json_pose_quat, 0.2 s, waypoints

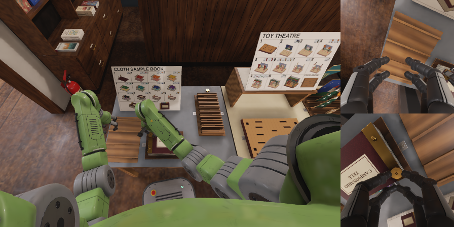R 440 37 874, 0 0 -100, 65 76 0, 19, tips 18 -18 146, 18 16 146, -18 3 146, -18 -7 146. L 473 262 947, 1 0 -100, 15 -99 0, 34, tips 18 25 147, 18 -25 147, -18 -25 147, -18 25 146. Base. Head -10 60. Camera 100 -10 1659, 49 -9 -87, -17 -98 0
{"right": {"position": [0.440, 0.037, 0.874], "rotation": [0.001, 0.344, 0.939, -0.002], "gripper": 0.019, "thumb": [0.018, -0.018, 0.146], "index": [0.018, 0.016, 0.146], "middle": [-0.018, 0.003, 0.146], "ring": [-0.018, -0.007, 0.146]}, "left": {"position": [0.473, 0.262, 0.947], "rotation": [0.001, -0.997, -0.073, -0.004], "gripper": 0.034, "thumb": [0.018, 0.025, 0.147], "index": [0.018, -0.025, 0.147], "middle": [-0.018, -0.025, 0.147], "ring": [-0.018, 0.025, 0.146]}, "base": [0.000, 0.000, 0.000], "head": [-0.175, 1.046]}

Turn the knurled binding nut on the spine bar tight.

{"right": {"position": [0.438, 0.036, 0.874], "rotation": [0.000, 0.381, 0.925, -0.003], "gripper": 0.004, "thumb": [0.018, 0.005, 0.135], "index": [0.018, -0.017, 0.127], "middle": [-0.018, -0.029, 0.122], "ring": [-0.018, 0.026, 0.124]}, "left": {"ring": [-0.018, 0.025, 0.147]}}
